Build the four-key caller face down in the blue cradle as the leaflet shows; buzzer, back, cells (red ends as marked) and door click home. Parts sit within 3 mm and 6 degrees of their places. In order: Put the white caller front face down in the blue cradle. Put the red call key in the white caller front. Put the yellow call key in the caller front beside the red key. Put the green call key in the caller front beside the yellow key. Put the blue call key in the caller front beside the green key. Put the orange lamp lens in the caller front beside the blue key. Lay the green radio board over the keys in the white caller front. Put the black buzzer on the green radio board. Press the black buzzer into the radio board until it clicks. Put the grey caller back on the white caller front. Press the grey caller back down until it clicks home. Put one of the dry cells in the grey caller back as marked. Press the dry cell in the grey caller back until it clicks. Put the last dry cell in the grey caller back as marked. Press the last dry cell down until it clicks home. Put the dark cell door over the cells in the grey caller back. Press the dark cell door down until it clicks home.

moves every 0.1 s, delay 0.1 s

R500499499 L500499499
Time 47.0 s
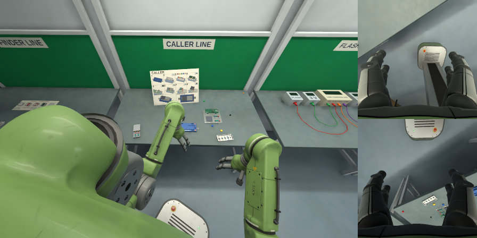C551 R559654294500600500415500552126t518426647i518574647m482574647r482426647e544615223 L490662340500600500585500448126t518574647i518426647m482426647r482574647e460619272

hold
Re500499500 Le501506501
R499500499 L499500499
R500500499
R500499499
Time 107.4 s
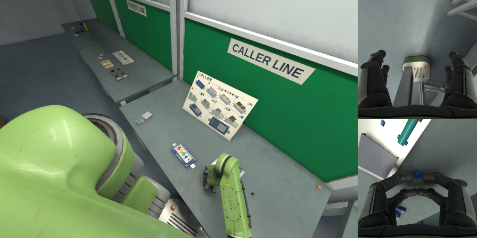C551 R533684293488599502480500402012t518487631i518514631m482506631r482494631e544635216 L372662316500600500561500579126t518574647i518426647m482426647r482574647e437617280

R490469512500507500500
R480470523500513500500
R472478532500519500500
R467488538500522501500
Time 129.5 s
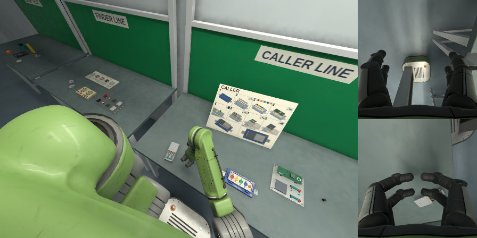C551 R514670317496600505422500438014t518485630i518515630m482515630r482485631e536633243 L372663316500600500561500579126t518574647i518426647m482426647r482574647e438617280

R546499494500497500500
R553500493500496500500
R555500493500495499500
R556500493500496499500
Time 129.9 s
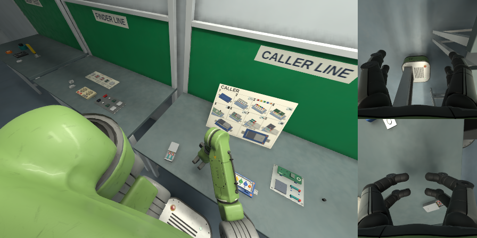C551 R531670315495600505424500435030t518477630i518523630m482523630r482477631e541633239 L372662316500600500561500579126t518574647i518426647m482426647r482574647e437617280

R556500493500496499500
R557499493500496499500
R557499493500496499500
R557500493499496499500
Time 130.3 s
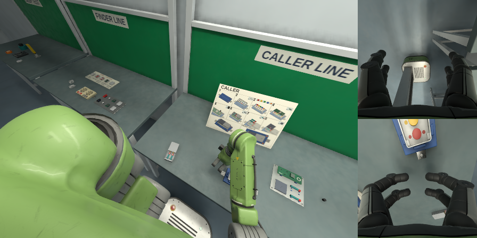C551 R554670312495600505428500430030t518477630i518523630m482523630r482477631e547632237 L372662316500600500561500579126t518574647i518426647m482426647r482574647e437617280

R557500494500496499500
R557500494500496499500
R556499493500496499500
R556499493500496499500
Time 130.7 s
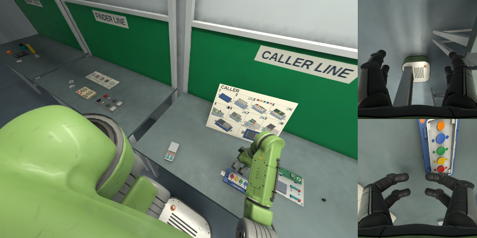C551 R574670310495600505432500427030t518477630i518523630m482523630r482477631e553629239 L372662316500600500561500579126t518574647i518426647m482426647r482574647e437617280

R557499493500496498500
R557500493500496498500
R556499493500496499500
R556499493500496499500
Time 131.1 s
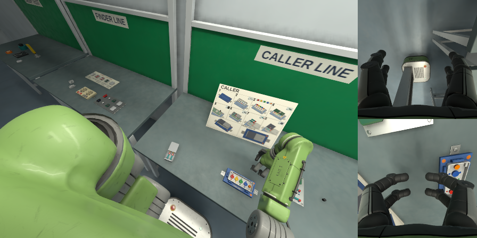C551 R601670307495600504437500422030t518477630i518523630m482523630r482477631e562626243 L372662316500600500561500579126t518574647i518426647m482426647r482574647e437617280

R556500493500496499500
R556500493500496499500
R555501494500496499500
R550502494500496499500
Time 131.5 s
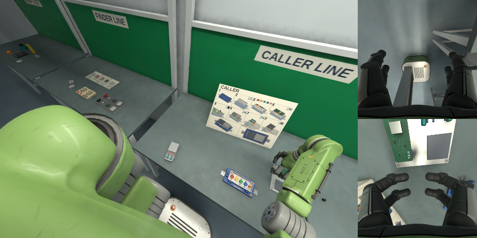C551 R624670304495600503442499419030t518477630i518523630m482523630r482477631e574621248 L372662316500600500561500579126t518574647i518426647m482426647r482574647e437617280

R542503495
R529505497501499498500
R517506498
R507504499
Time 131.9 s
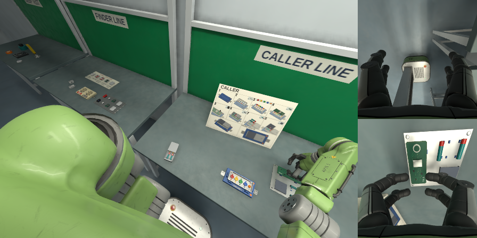C551 R641672303495600503445499416030t518477630i518523630m482523630r482477631e585616252 L371662316500600500561500579126t518574647i518426647m482426647r482574647e437617280

hold
R499500499500500500500
R499500499
hold
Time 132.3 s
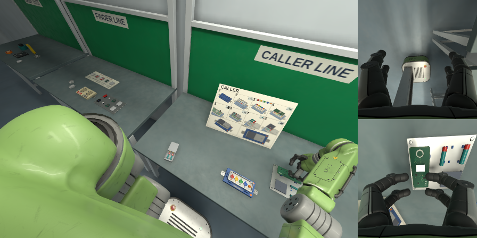C551 R644673302495600503445500416030t518477630i518523630m482523630r482477631e587616252 L371662316500600500561500579126t518574647i518426647m482426647r482574647e437617280

R499501499
R497506497500498500500
R495511496
R494514496500498500500
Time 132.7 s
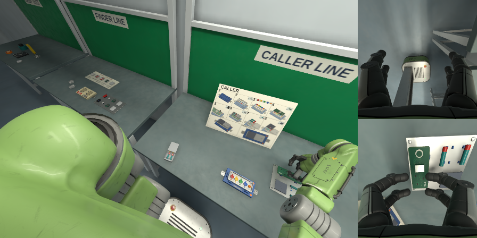C551 R643675302495600503447500415030t518477630i518523630m482523630r482477631e586617252 L371662316500600500561500579126t518574647i518426647m482426647r482574647e437617280

R496515497
R498513498
R500509499
R500506499
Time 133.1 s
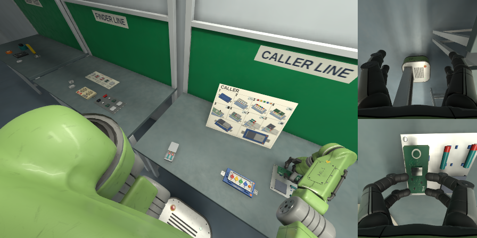C551 R642680301495600503448500415030t518477630i518523630m482523630r482477631e585620251 L371662316500600500561500579126t518574647i518426647m482426647r482574647e437617280

R500503499
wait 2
R499500499
hold
Rt500506500i500495500m500495500r500505500
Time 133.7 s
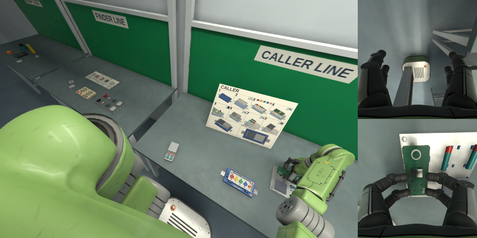C551 R642682301495600503448500415030t518477630i518523630m482523630r482477631e585620250 L371662316500600500561500579126t518574647i518426647m482426647r482574647e437617280

hold
Rm500495500r500505500
Rt500502500i500495500m500495500r500505500
Rt500502500i500495500m500495500r500505500
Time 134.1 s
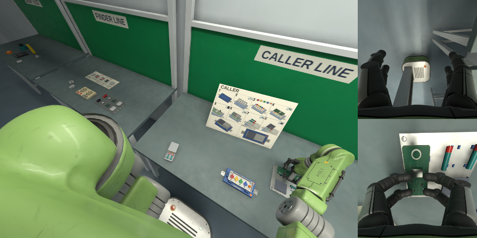C551 R641682301495600503448500415019t518483630i518518630m482518630r482482631e585620250 L371662316500600500561500579126t518574647i518426647m482426647r482574647e437617280

Rt500502500i500495500m500495500r500505500
Rt500498500i500501500m500495500r500505500
R500500499i500501500m500495500r500505500
Rm500495500r500505500
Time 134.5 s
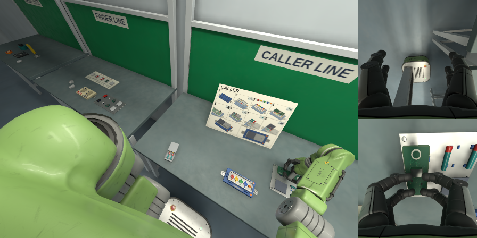C551 R641682301496600503448500415017t518482631i518516631m482512631r482488631e585620250 L372662316500600500561500579126t518574647i518426647m482426647r482574647e437617280

Rm500495500r500505500
Rm500495500r500505500
Rt500503499i500498499m500499499r500501499
Rt500506499i500494498m500497498r500504498
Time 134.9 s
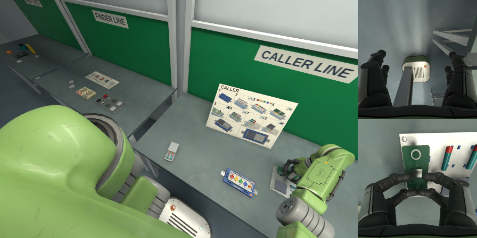C551 R641682301495600503448500415019t518481631i518517631m482507631r482493631e585620250 L371662316500600500561500579126t518574647i518426647m482426647r482574647e437617280

Rt500507500i500495500m500497500r500503500
Rt500502500i500499500m500499500r500501500
Rt500503498i500495497m500496497r500504497
Rt500504497i500493496m500494496r500506496
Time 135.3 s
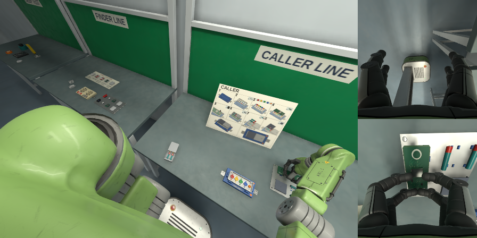C551 R642682301496600503448500415016t518484631i518516631m482507631r482494631e585620250 L372662316500600500561500579126t518574647i518426647m482426647r482574647e437617280

Rr500506496
R499496499
R499488499
R492480498
R478475496
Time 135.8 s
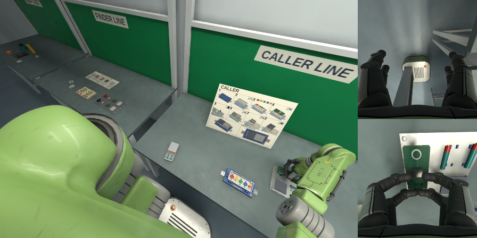C551 R641680301495600503448500415016t518484631i518516631m482506630r482494630e584620250 L371662316500600500561500579126t518574647i518426647m482426647r482574647e437617280

R464477495
R454483494
R449490493
R447495493
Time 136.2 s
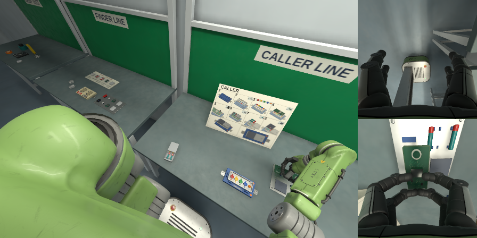C551 R629671299496600503447501415016t518484631i518516631m482506630r482494630e575622246 L371662316500600500561500579126t518574647i518426647m482426647r482574647e437617280

R447498494
R447499494
R447500493
R447501493
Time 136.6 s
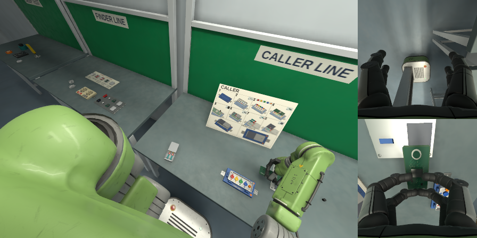C551 R607670297496600503447501415016t518484631i518516631m482506630r482494630e561626238 L372662316500600500561500579126t518574647i518426647m482426647r482574647e437617280

R448502493
R448503493
R452505493500501501500
R459508494
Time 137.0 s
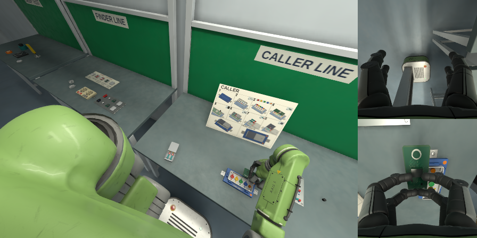C551 R585670295496600503448501415016t518484631i518516631m482506630r482494630e551629229 L372662316500600500561500579126t518574647i518426647m482426647r482574647e437617280

R471510496
R483512497
R492510498
hold
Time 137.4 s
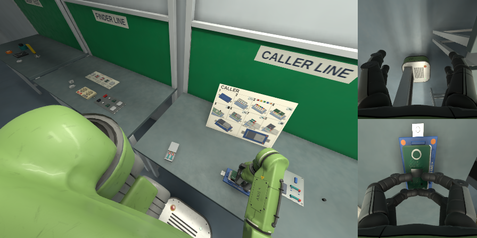C551 R573674293496600503447500415016t518484631i518516631m482506630r482494630e546632223 L372662316500600500561500579126t518574647i518426647m482426647r482574647e437617280

hold
hold
hold
R500501499499500504500
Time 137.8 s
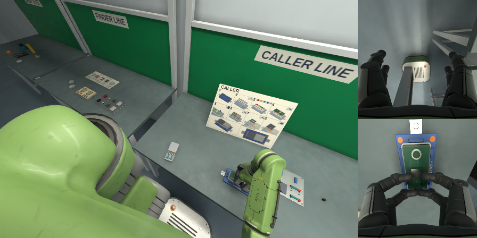C551 R572675293496600503447500415016t518484631i518516631m482506630r482494630e546633223 L372662316500600500561500579126t518574647i518426647m482426647r482574647e437617280

R500502499499499507500
R500502499499499507500
R501502499
R502502500
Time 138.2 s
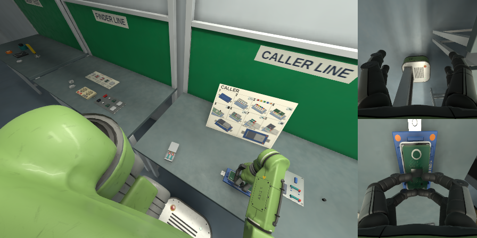C551 R571676293488599501448495415016t518484631i518516631m482506630r482494630e547632224 L372662316500600500561500579126t518574647i518426647m482426647r482574647e437617280

R504501500
R503501499501500498500
R500502498502500496500
R498502498503500495500
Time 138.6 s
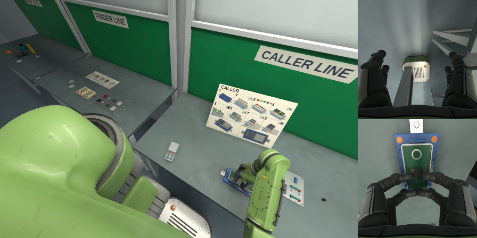C551 R572677293489599502448496415016t518484631i518516631m482506630r482494630e547633225 L372662316500600500561500579126t518574647i518426647m482426647r482574647e437617280

R498502499503500496500
hold
hold
R501500499
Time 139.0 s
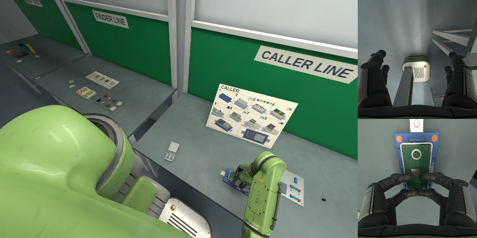C551 R572678293494600505448501415016t518484631i518516631m482506630r482494630e546634222 L372662316500600500561500579126t518574647i518426647m482426647r482574647e437617280

hold
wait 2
Rt500502499i500497499m500497499r500503499
Rt500500499i500499500m500499500r500501500
Rt500499500i500501500m500501500r500499500
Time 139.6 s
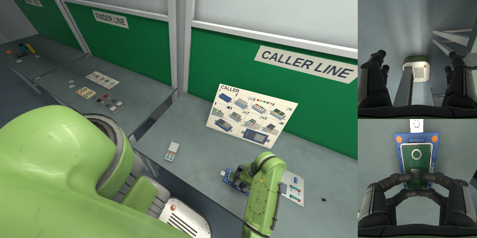C551 R572678293494600505448501415016t518484631i518516631m482506630r482494630e546634222 L372662316500600500561500579126t518574647i518426647m482426647r482574647e437617280

Rt500498500i500502500m500502500r500498500
Rt500497500i500503500m500502499r500498499
Rt500493500i500508500m500512500r500487500
Rt500495500i500506500m500513500r500487500
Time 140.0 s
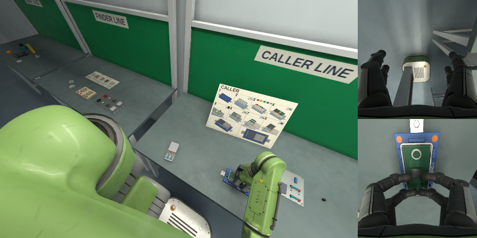C551 R572678293494600505448501415018t518483631i518517631m482508631r482493631e546634222 L372662316500600500561500579126t518574647i518426647m482426647r482574647e437617280

Rt500499500i500503499
Ri500499500
hold
R500497499
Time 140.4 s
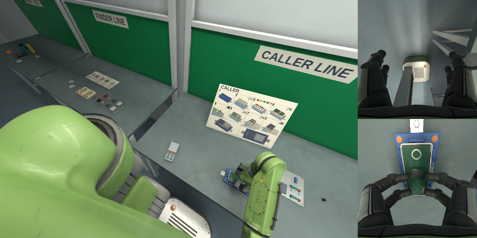C551 R572678293494600505448501415029t518478631i518523631m482520630r482480630e546634222 L372662316500600500561500579126t518574647i518426647m482426647r482574647e437617280

R500493499
R501488499
R501485499
R500485499
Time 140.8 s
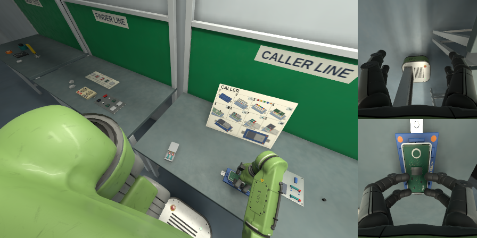C551 R572676293494600505448501415026t518479631i518521631m482521630r482479631e546633222 L372662316500600500561500579126t518574647i518426647m482426647r482574647e437617280

R500488499
R501491499
hold
hold
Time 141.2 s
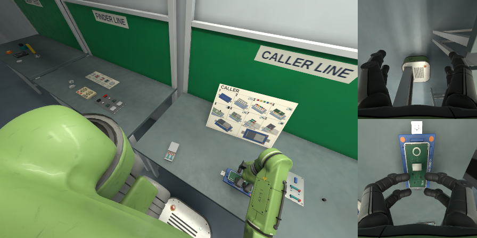C551 R572670293494600505448501415026t518479631i518521631m482521630r482479631e546631223 L372662316500600500561500579126t518574647i518426647m482426647r482574647e437617280

hold
hold
R508497498500500499500t500503500i500497500m500497500r500502500
R518494495t500505498i500494497m500494498r500506498
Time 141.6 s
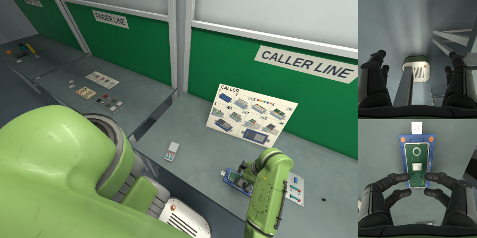C551 R572670293494600505448501415026t518479631i518521631m482521630r482479631e546631223 L372662316500600500561500579126t518574647i518426647m482426647r482574647e437617280

R533494491499500499500t500502500i500498500m500498500r500502500
R545496489499500499500t500504499i500494498m500495498r500506498
R553498488499500498500t500499501i500501501m500501501r500499501
R556499487r500498501
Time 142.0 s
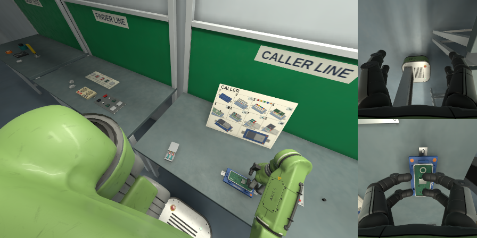C551 R587668290495600504448501415016t518484630i518516629m482516629r482484629e549628225 L372662316500600500561500579126t518574647i518426647m482426647r482574647e437617280

R557499486499501498500
R557499486499501498500
R556500486498500497500
R556500486
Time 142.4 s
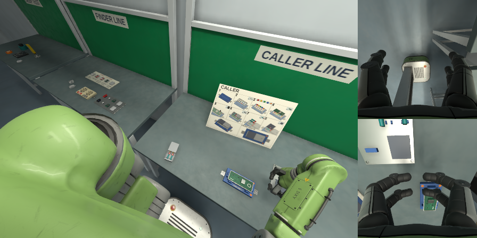C551 R610668284497600502447500415020t518482631i518518630m482518630r482482631e557626230 L372662316500600500561500579126t518574647i518426647m482426647r482574647e437617280

R556499486499500497500
R557499486499500497500
R557499486499500497500
R557499487499500497500
